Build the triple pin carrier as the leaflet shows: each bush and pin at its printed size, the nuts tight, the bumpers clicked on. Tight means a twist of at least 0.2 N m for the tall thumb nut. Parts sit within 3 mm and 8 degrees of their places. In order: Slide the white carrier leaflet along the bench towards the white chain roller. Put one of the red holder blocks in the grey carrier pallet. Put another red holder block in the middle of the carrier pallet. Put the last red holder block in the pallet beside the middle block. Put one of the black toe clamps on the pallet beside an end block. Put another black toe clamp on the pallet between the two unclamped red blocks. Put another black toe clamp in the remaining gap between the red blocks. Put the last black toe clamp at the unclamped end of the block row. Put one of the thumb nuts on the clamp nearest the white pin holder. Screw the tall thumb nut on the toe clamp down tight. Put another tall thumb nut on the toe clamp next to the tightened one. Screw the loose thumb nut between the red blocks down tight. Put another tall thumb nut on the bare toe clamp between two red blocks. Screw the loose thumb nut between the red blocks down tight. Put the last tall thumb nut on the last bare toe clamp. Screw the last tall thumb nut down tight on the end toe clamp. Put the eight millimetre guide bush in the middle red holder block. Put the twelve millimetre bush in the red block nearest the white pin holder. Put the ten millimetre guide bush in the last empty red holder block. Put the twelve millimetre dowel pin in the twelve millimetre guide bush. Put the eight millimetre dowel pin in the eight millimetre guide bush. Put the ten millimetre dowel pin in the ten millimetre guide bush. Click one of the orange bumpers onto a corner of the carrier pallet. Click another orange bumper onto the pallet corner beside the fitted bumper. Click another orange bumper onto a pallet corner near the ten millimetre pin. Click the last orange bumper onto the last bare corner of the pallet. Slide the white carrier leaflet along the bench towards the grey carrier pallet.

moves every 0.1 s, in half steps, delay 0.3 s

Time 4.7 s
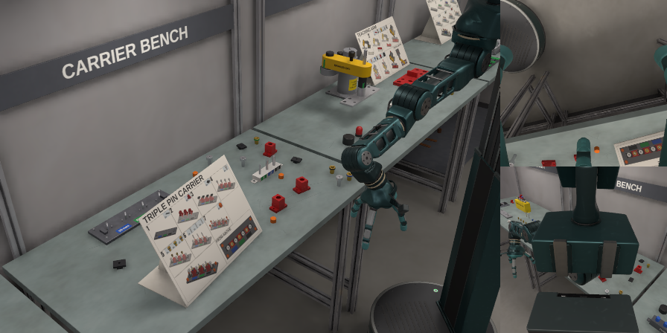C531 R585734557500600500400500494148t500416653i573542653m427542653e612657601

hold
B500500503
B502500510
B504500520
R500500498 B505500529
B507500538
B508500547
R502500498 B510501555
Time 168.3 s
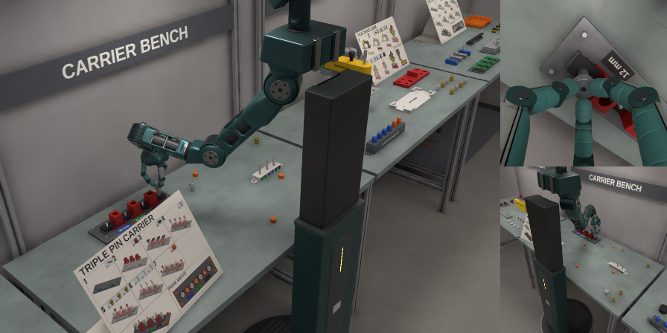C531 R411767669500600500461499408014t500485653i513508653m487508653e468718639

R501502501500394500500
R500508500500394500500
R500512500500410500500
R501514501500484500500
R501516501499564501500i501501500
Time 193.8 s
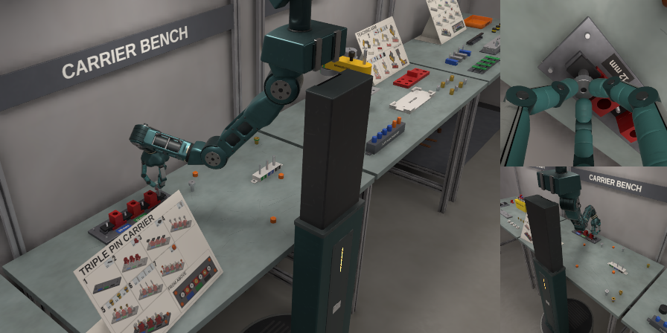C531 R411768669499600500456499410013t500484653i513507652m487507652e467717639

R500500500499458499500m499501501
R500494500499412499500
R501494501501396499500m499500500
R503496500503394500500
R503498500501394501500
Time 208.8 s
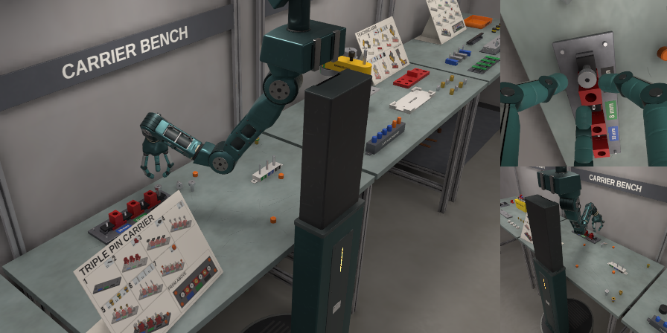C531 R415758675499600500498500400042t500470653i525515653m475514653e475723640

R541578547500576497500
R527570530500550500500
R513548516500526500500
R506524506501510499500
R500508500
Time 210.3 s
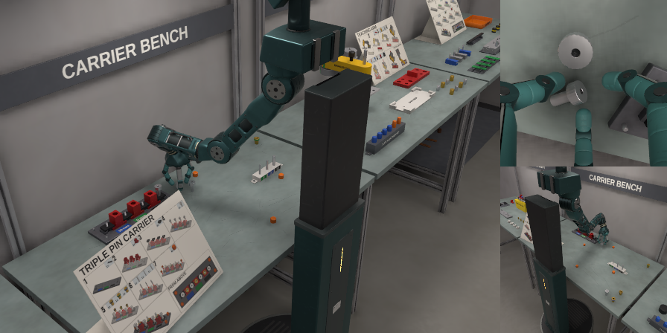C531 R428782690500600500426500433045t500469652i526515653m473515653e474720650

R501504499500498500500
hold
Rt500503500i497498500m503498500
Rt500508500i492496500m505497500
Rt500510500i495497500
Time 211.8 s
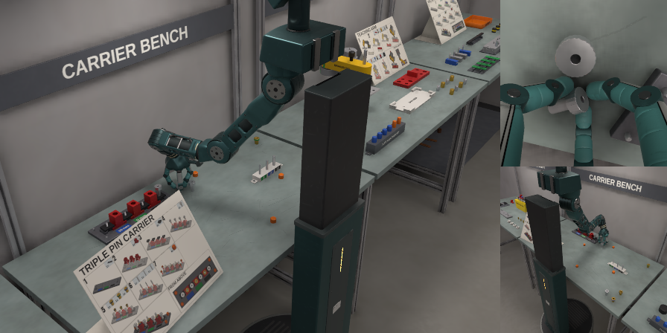C531 R427785690500600500427500432020t500479652i510506648m480511652e474720650

R503456500500498500500
R517438500500484500500
R530428499500472500500
R528444497500476500500
R518470499500486500500
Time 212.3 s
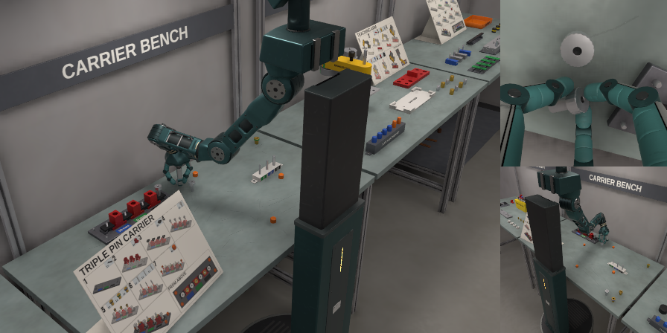C531 R429777690500600500430500428019t500479652i508505647m480512652e476722649

R508488500
R501498501500498500500
hold
R500500500
hold
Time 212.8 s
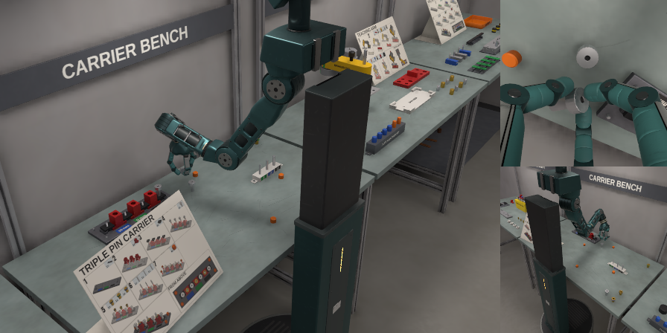C531 R433768689499600500440499420019t500479652i508505647m480512652e481725647

hold
B499500499
B491500494
B476500486
B461501475
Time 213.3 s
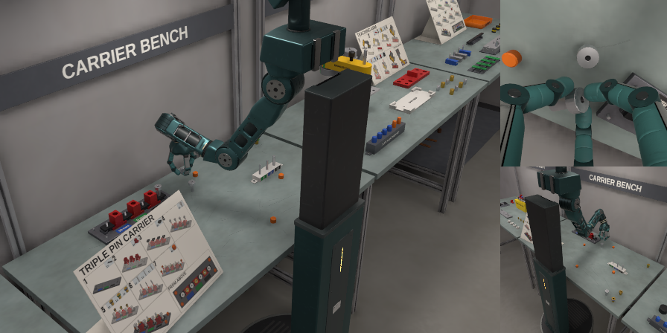C531 R433768689499600500440499420019t500479652i508505647m480512652e481725647

B452502468
B448502466
R505496497 B452502471
B461501476
B475501486
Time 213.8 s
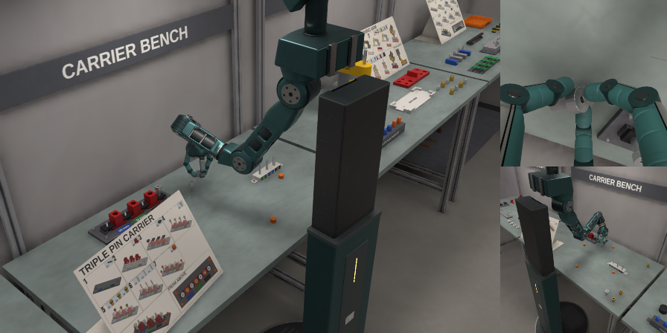C531 R456768684499600500433499426019t500479652i508505647m480512652e499725638

hold
hold
B500500500
R499494502m510493496e500494500
R504476495m509493496e500478500
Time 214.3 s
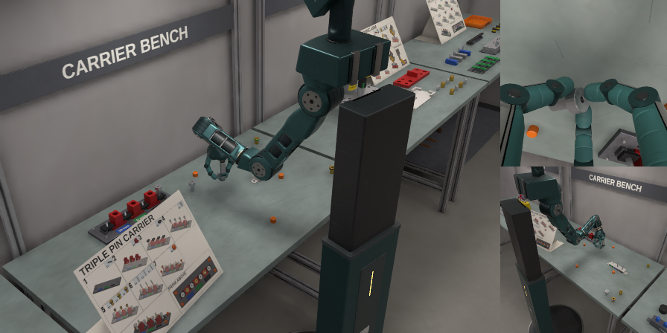C531 R468768680499600500429499429019t500479652i508505647m480512652e509725632

R504460495m509493496e500464500
R501456498m509493495e500460500
R499464502m509493495e500460500
R498478503m509493496e501472498
Rm509493496
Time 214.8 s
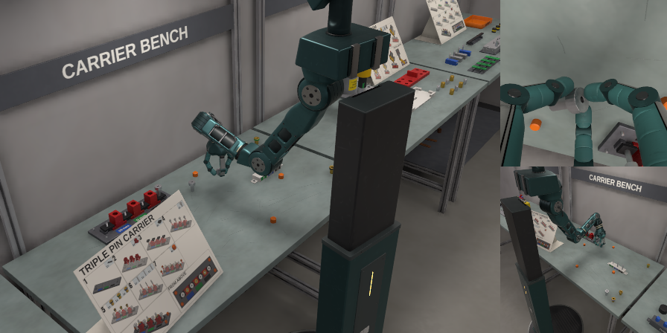C531 R468761680499600500429499429019t500479652i508505647m480512652e509719632

Rm509493496
Rm509493496
Rm509493496
Rm509493496
R498504503500504500500m509493496
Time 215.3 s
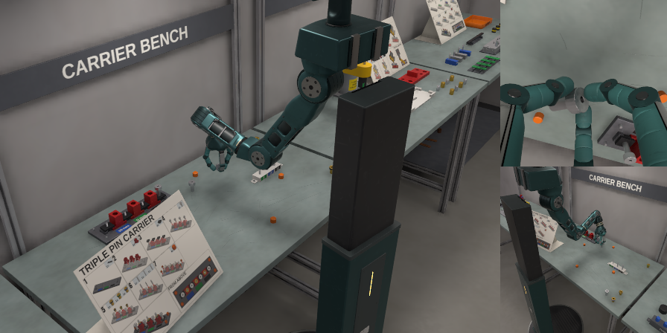C531 R468758680499600500429499429019t500479652i508505647m480511652e509715632

R491510508500510500500m509493496
R481520518500524500500m509492496
R471530528502542501500m509492495
R465534533502560507500m509492495
R465528533505574516500m509492496
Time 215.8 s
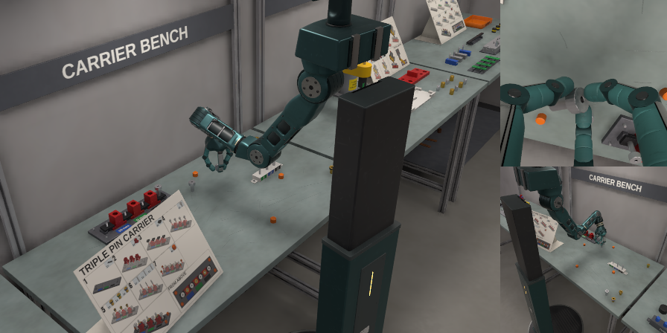C531 R466761682499600500423499436019t500479652i508505647m480512652e507713634

R467518530506582525500m509493496
R471510528507586530500m509493496
R475504523507588530500i501500500m509492495
R478500519505590529500m509492496
R481498515500592523500m509492496
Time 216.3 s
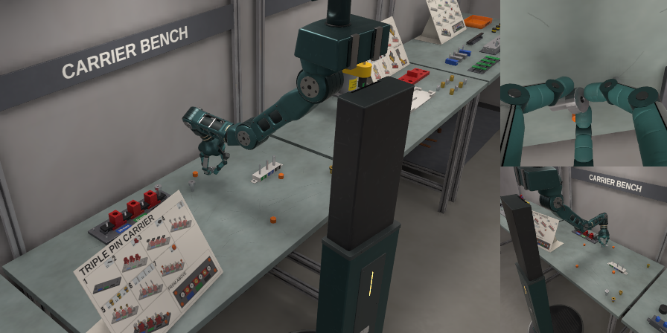C531 R457768690487599507401488492019t500479652i508505647m480511652e499703643

R488498509494592518500m509492496
R496496502487592513500m509492495
R509498492478592506500m509492495
R518498483472590501500m509492495
R525498477467588497500m509492496
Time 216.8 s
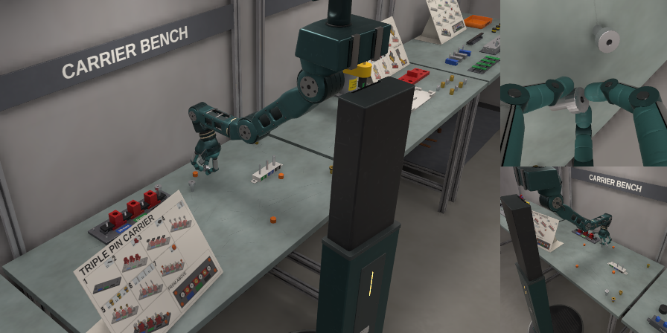C531 R452768694480595524435469569019t500479652i509505647m480511652e500701648

R533502470466582495500m508492496
R541510463473574492500m508492496
R539522462480556493500m509492495
R530540470490530497500m509492495
R519546482496512499500m509492495
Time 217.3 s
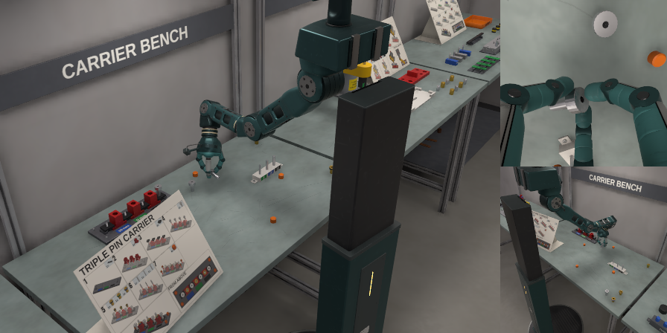C531 R458768688496600507509493599019t500479652i509505647m480511652e505701653

R509538492m508492495
R502524501m508492496
Rm508492496
R500502500m508492496
Rm508492495
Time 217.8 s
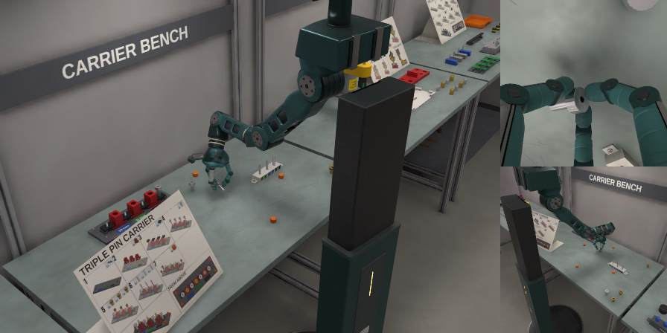C531 R464778682500600500530500596019t500479652i509505647m480511652e511708649

Rm508492495
R500502500m508492496
R500510500m508492496
R499518502m508492496
R498524499m508491496
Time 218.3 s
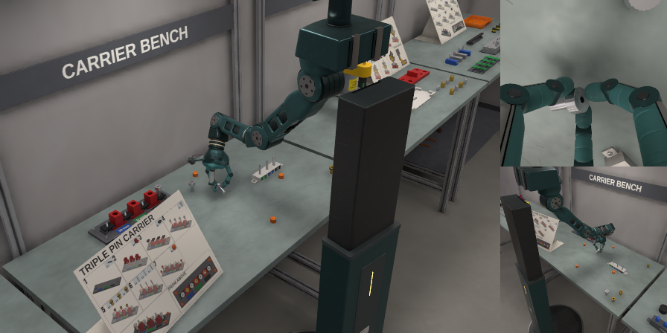C531 R464779682500600500529500596019t500479652i509505647m480511652e511707649

R498522499m508491496
R500516500m508491496
R500508500m508491496
Rm508491496
R501500498501500498500t500505498m505495498
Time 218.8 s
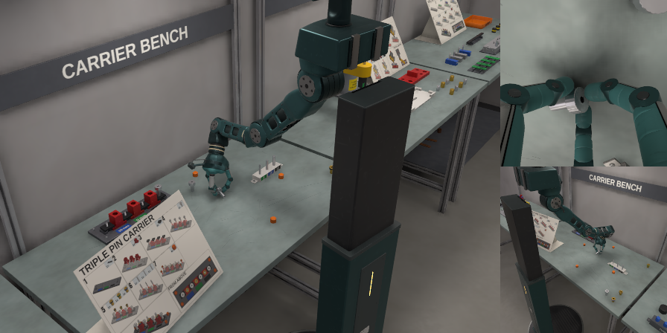C531 R464784682500600500529500596019t500479652i509505647m480512652e510706651

Rt500501500m500499500
Rt500499500i501500500m499500500
Rt500498500i502501500m499501500
Rt500498499i503502500m499501499
Rt500497500m498501500
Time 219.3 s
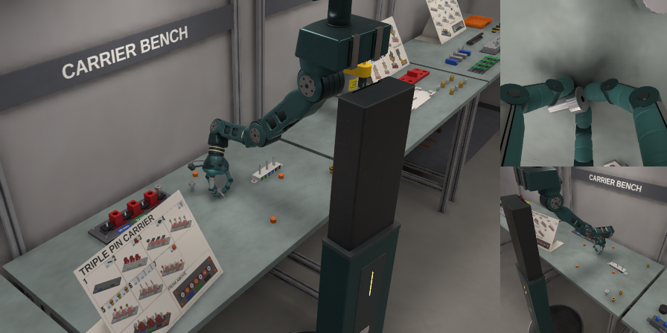C531 R464785682500600501529499596021t500479652i509505647m479512653e509705651

Rt500493500i510506503m494504500
Ri512507504
Rt500495500i512507504m497502500
hold
Ri504503501
hold
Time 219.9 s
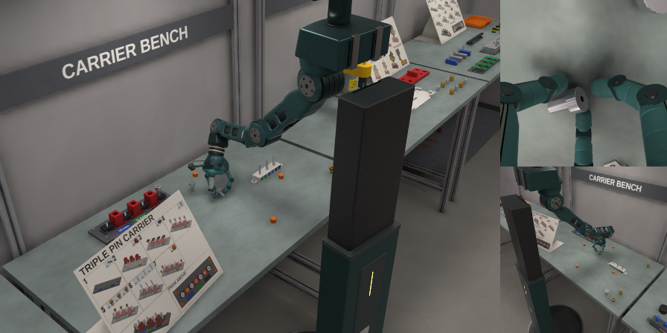C531 R464785682500600501529499596037t500471652i518510650m474515652e509705651

Ri502501501
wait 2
R500480500
R500460500
R499460502500502500500
R500470503500504500500
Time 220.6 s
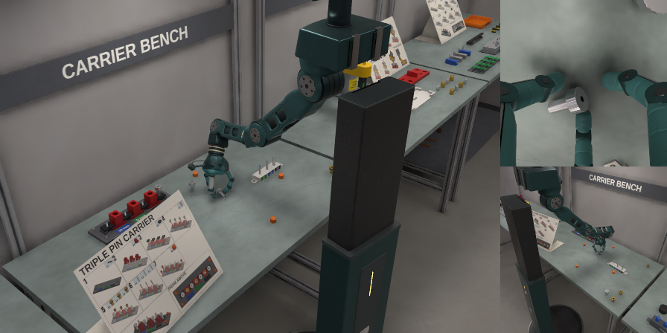C531 R464785682500600501529499596045t500469652i527515653m473516652e509705651

R499482504499504502500
R499494502
R499500502498502499500
hold
hold
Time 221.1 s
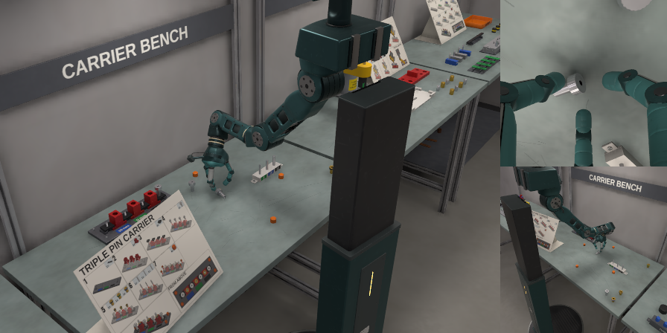C531 R464776682500600501531500595045t500469652i527515653m473516652e512708649

hold
R500508500502506501500
R502518501502512501500
R502526501500510500500
R500528500
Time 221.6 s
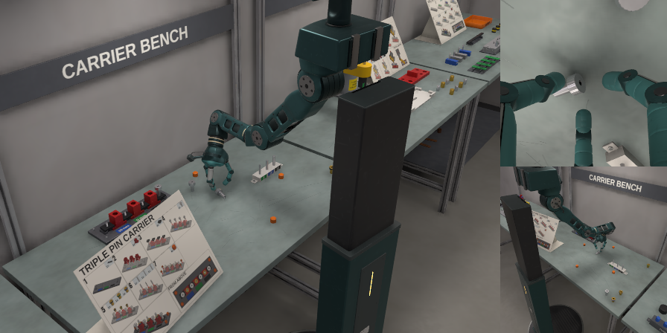C531 R464776682500600500533500594045t500469652i527515653m473516652e511708649

R500524500
R500516500
R500508500
hold
R500500500
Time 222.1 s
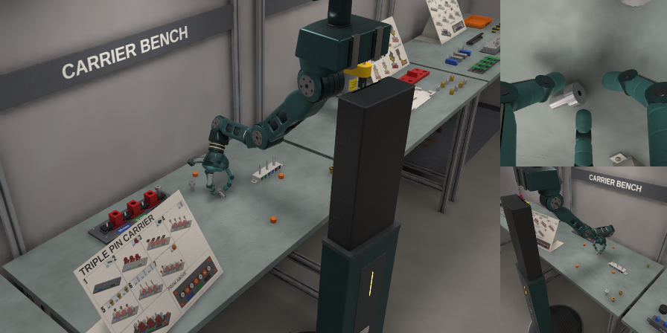C531 R464783682500600500538500592045t500469652i527515653m473516652e511707650

Rt500502500i497498500m502499500
Rt500508500i492496500m507496500
Rt500503500i498499499m502499499
Rt500501500i498499499m502499499
Rt500501500i498499500m502499500
Rt500504500i497498500
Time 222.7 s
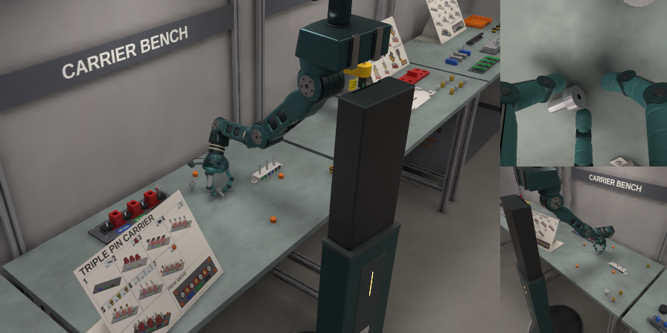C531 R464784683500600500538500592040t500472652i524514653m475515653e511707650

Rt500504500i496498500m503498500
Rt500504500i496498500m504498500
Rt500503500m504498500
Rt500501500i500500499m501499500
hold
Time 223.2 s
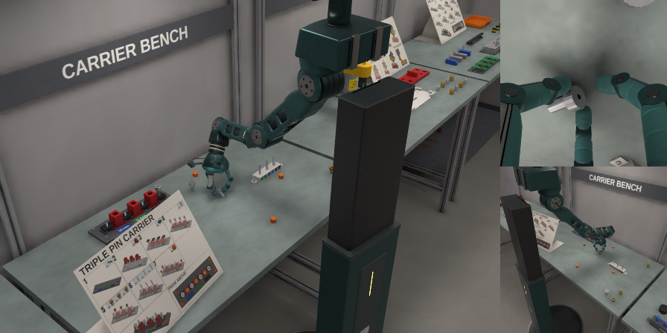C531 R464784683500600500538500592031t500477652i520511652m478513652e511707650

Rt500500499
Rm501499499
hold
hold
R501496498511500508500
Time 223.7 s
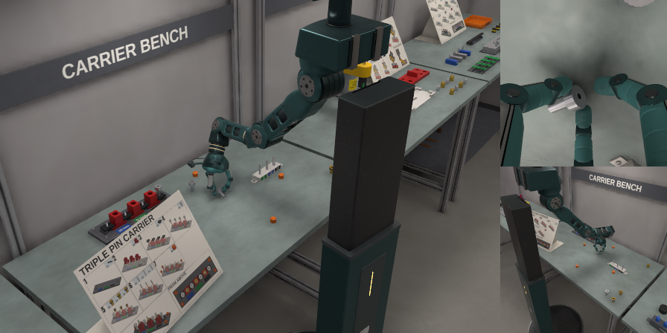C531 R464784683500600500538500592029t500477653i518511651m479512653e511707650

R505490494522500517500
R508488489527500521500
R508486489529500522500
R508488489529500522500
R508490489529500522500
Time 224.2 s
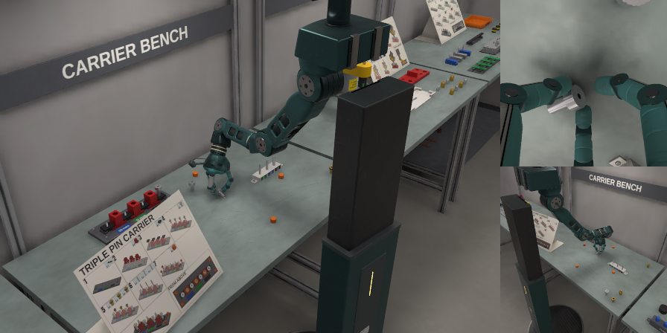C531 R464782682492599511538493592029t500477652i519511651m479512652e519716640

R508492489529500522500
R508492489529500522500
R510492487530500523500
R511492486530500523500
R511496486527500521500
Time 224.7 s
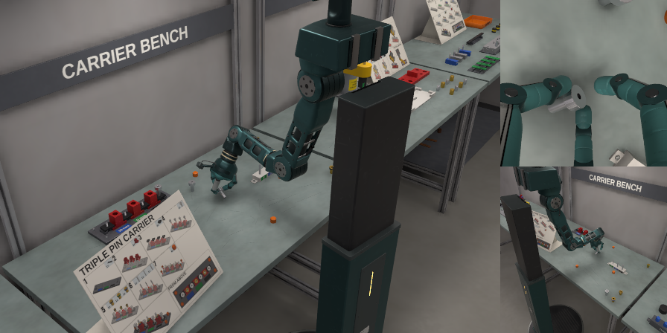C531 R466779680474590535541478588029t500477652i519511651m479512652e531725625

R510498487525500519500
R508502489527500521500
R510502487527500521500
R511500486521500516500
R510500487511500508500
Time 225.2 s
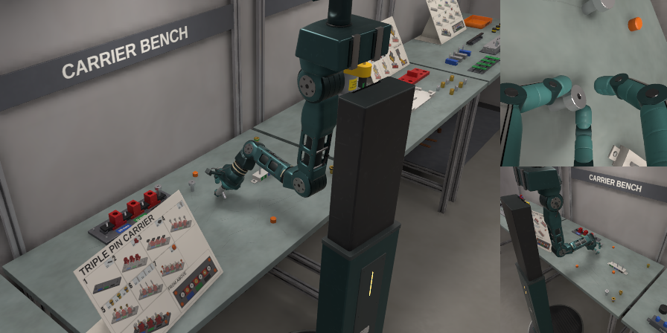C531 R468777677456568558548463580029t500477652i519511651m479512652e547728606

R507502490
R506502492
R507502490
R507502490
hold
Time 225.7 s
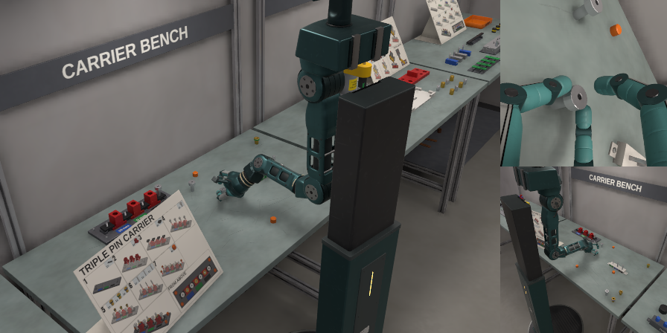C531 R471777674450556566552458575029t500477652i519511651m479512652e552728601

hold
hold
hold
Rm500499500
Rt500499500m499500500
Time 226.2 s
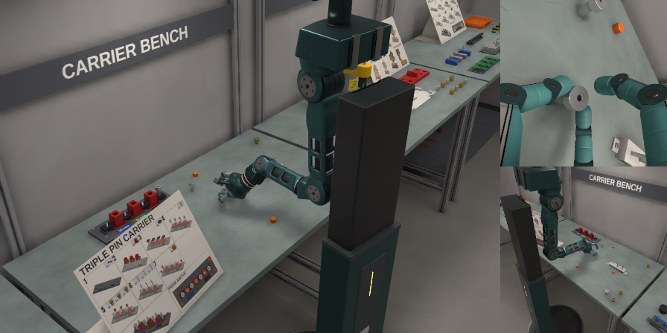C531 R472777672450556566552458575029t500477652i519511651m479512652e553728599

Rt500498500i501501500m499501500
Rt500497500i502501500m498501500
Rt500497500i503502500m497502500
Rt500495500i505503500m495503500
Ri505503501
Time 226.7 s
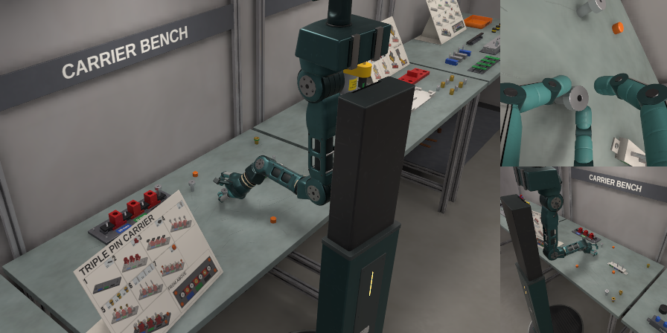C531 R472777673450556566552458575030t500476652i519511651m478512652e553728599

Rt500497500i505503501
hold
Rt500499500
hold
hold
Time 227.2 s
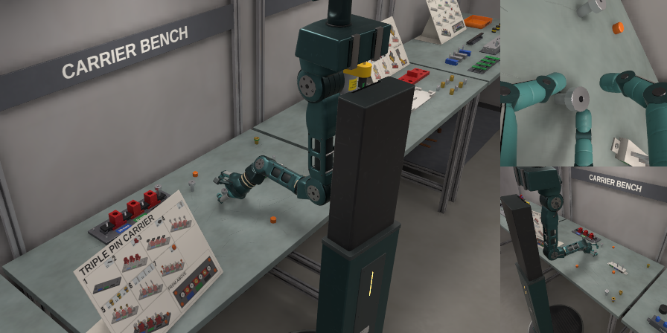C531 R472777673450556566552458575043t500470652i525514652m473515652e553728599

R499496502490500493500
R498492503479500484500
R495488506471500478500
R494488508465500473500
R493486510457500467500
R493486510451500462500
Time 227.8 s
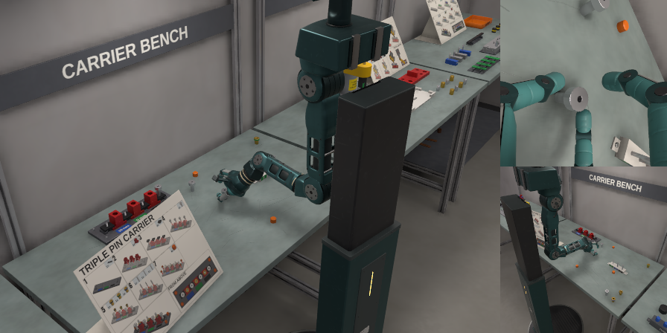C531 R472776673454566560548462579045t500469652i527515652m473516652e549728604

R493484510448500460500
R493486510448500460500
R494486508452500464500
R495488506460500470500
R498492503476500482500
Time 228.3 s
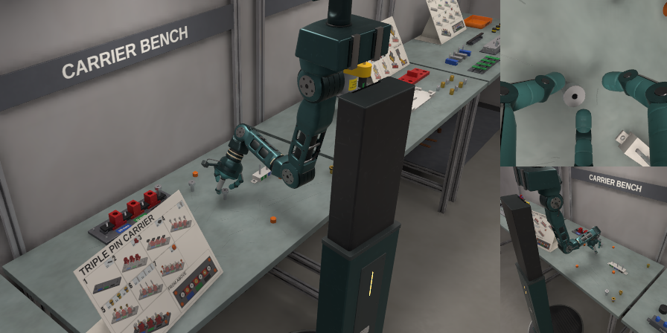C531 R471773674481595524540485591045t500469652i527515652m473516652e528723629

hold
R501498498498500499500
hold
hold
hold
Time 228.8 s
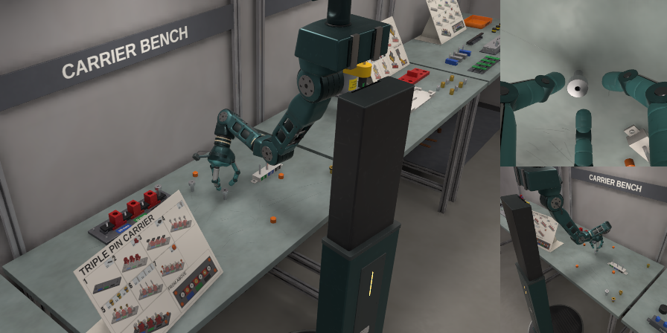C531 R470771675500600501538500592045t500469652i527515652m473516652e519716640

hold
R499502502
hold
hold
R504500498500516500500t500502500i498499500m502499500
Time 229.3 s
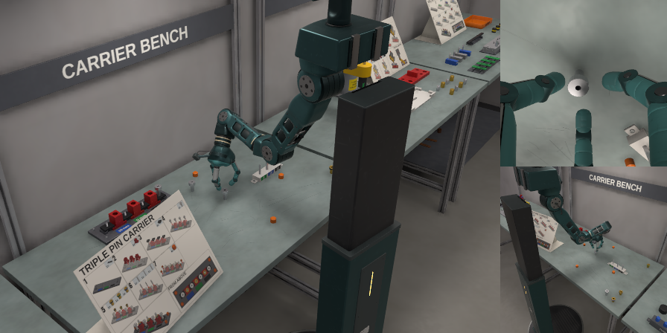C531 R470771674500600500538500592045t500469652i527515652m473516652e519716640

R506500495500534500500i497498499m503498499
R508500493500546500500t500506498i492495497m509495497
R509500492500550500500t500501500i499499500m501499500
R506502495502536501500t500504499i495497499m505497499
R504504498502516501500t500498502i503502502m497502502
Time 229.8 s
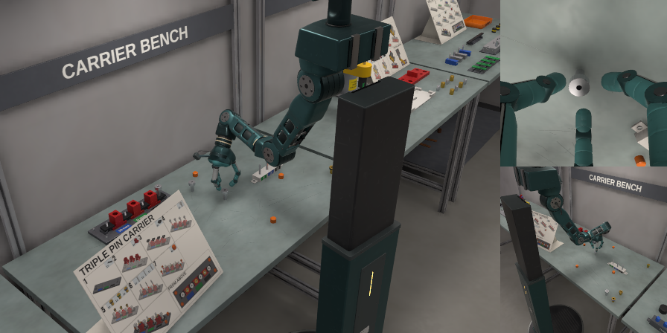C531 R471772674500600500549500587042t500471652i525515652m474515652e521718638

Rt500498501
R500502500500502500500
hold
R500500500
hold
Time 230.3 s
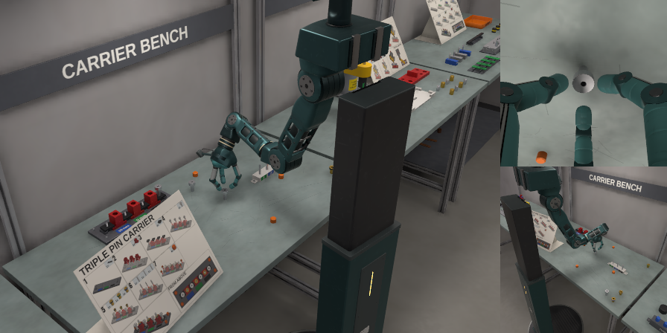C531 R472772673500600501571499571037t500472652i523513652m477513652e525721634

hold
R500498500
hold
hold
hold
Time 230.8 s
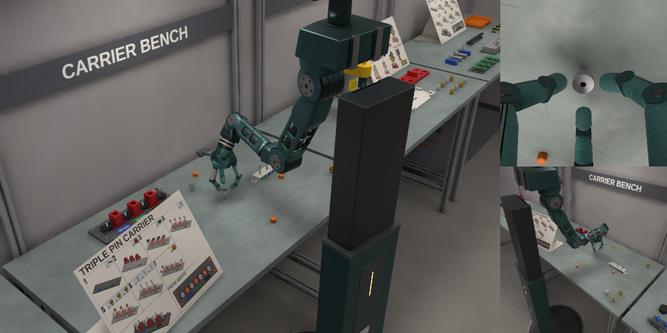C531 R472772673500600501571500570040t500471652i524514652m476514653e526721633

R500510497
R500520497497500500500t500503500i498499500m503498500
R500526497t500505500i496498500m505497500
R498526499t500505500i496498500
R500518500t500505500i496497500m505497500
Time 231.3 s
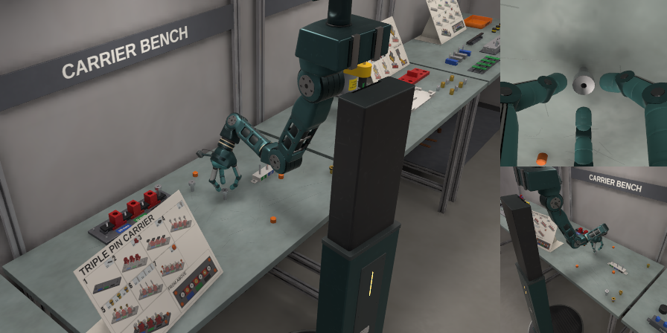C531 R472773673500600500571500570040t500471652i524514652m476514653e526721633

Rt500505500i496497500m505497500
Rt500505500i496497500m505497500
R500500500t500505500i498499500m505497500
Rt500501500i498499499m503498499
Rt500505497i491495496m509495495
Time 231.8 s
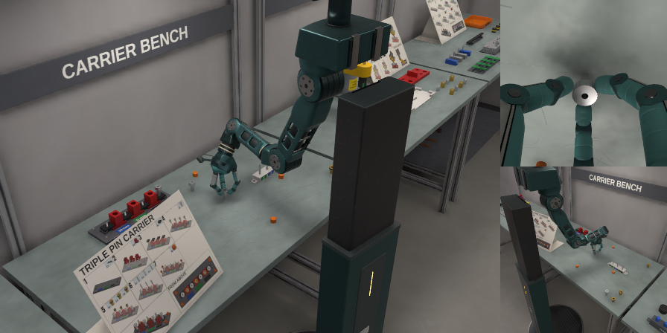C531 R472778673500600499571500570025t500480652i519511653m483510653e526721633

R498498499t500509495i486492493m513492492
R497480498500498500500
R489458494500496500500i488493494m512493494
R469434484500492500500
R445420470500488500500t500509496i487492493m513493493
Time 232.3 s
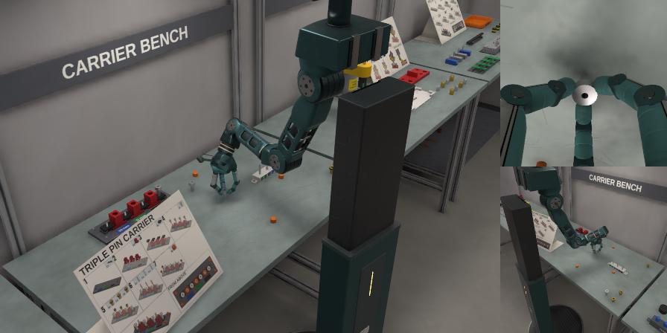C531 R472777672500600499571500571021t500482652i518510653m484509653e526721633

R420436457500482500500t500510495i485491492m515492492
R401462445500478500500t500511495i484491491m516491491
R392484440500478500500i484490491m517491490
R389494441500480500500
R394498441500482500500t500512495
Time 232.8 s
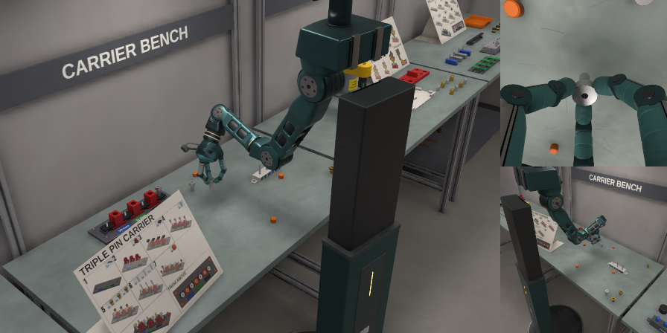C531 R455760663500600500560500580021t500482652i517510652m484509653e514716635

R401498445499484502500
R423500456499490502500
R446500472500494503500
R471500485500496503500
R491498496
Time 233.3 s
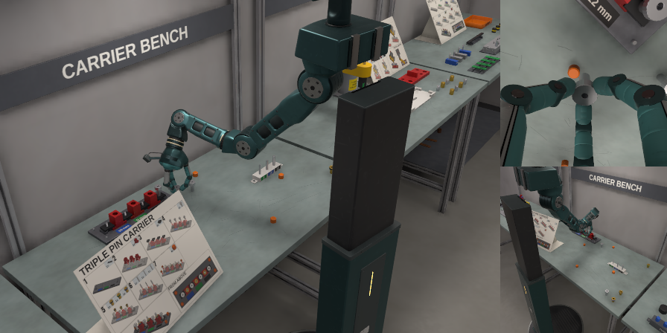C531 R429760649501600500547500588021t500482652i517510652m485509652e497706634

hold
hold
hold
hold
B501500500
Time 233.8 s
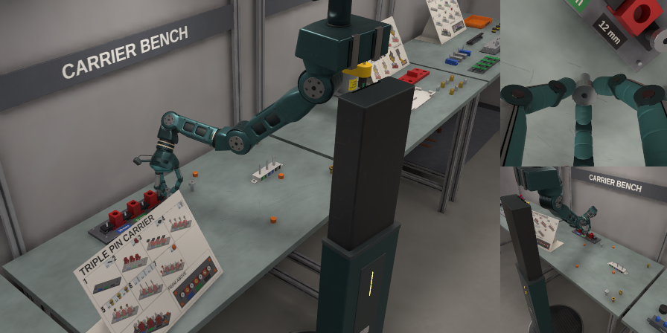C531 R424760646500600500545500589021t500482652i517510652m485509652e491702633

B509500505
B524500513
B539501521
B548501526
R488508508 B550501526
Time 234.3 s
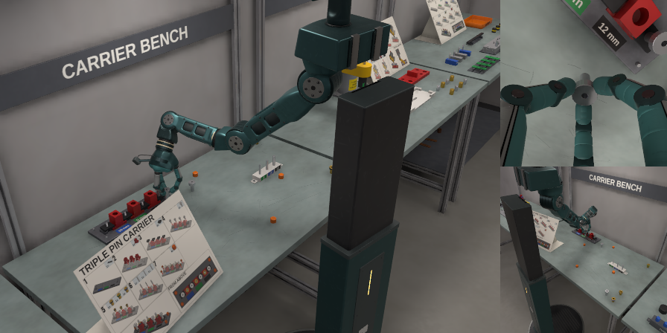C531 R422759646500600500545500590021t500482652i517510652m485509652e490702634

B545501523
B533501518
B516500508
hold
R511492494
